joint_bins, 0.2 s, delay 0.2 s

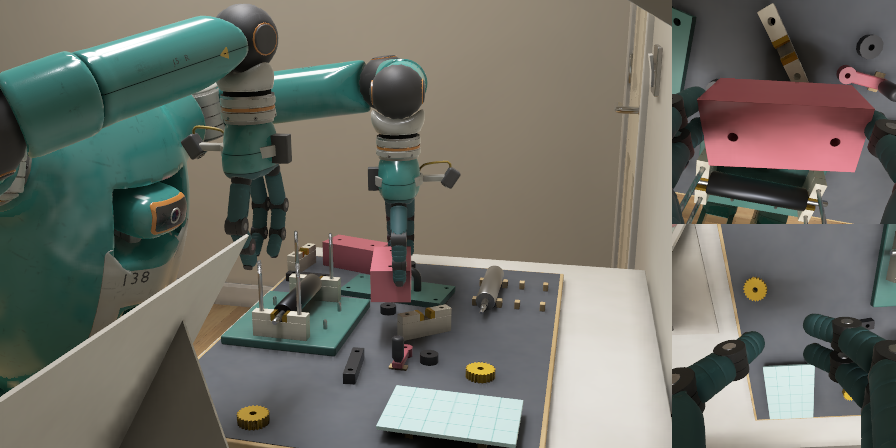R joints 113 72 -61 116 108 -100 -25, 432 -172 1009, 0 1 -100, -14 99 1, 26, tips 0 -22 146, 12 21 147, -12 21 147. L joints 112 52 -71 98 -84 94 1, 507 87 926, 1 1 -100, 34 -94 -1, 104, tips 0 62 146, 12 -59 147, -12 -59 147. Torso joints 400. Base. Camera 898 -932 1285, -42 87 -27, 90 43 -2

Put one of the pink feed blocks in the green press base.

128 128 128 128 128 128 128 53 128 128 128 128 128 128 128 128 128 127 128 130 149 128 127 133 179 128 128 128 128 128 128 128 128 128 128 128 128 128
